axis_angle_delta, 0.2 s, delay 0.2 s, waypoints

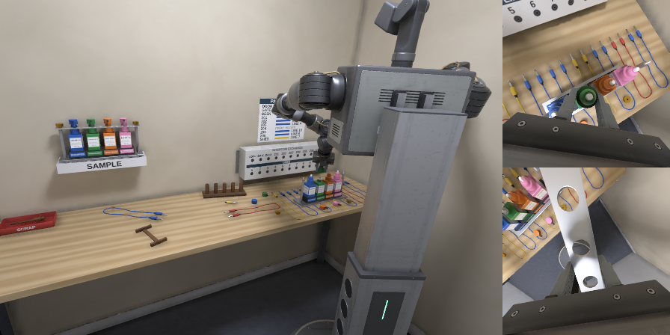R 400 -222 1151, 0 0 -100, 1 -100 0, 43. L 562 45 992, 49 -12 -87, -23 -97 0, 34. Base. Camera -852 495 1477, 94 -4 -33, -2 -100 5

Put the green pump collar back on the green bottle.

right position: 0.0 0.0 0.1; rotation: 0.24 -0.55 -0.80 0.3; gripper: 3.3
left position: 0.0 0.0 -1.5; rotation: 0.34 0.88 0.32 0.1; gripper: 2.4
base: 0.0 0.0 0.0
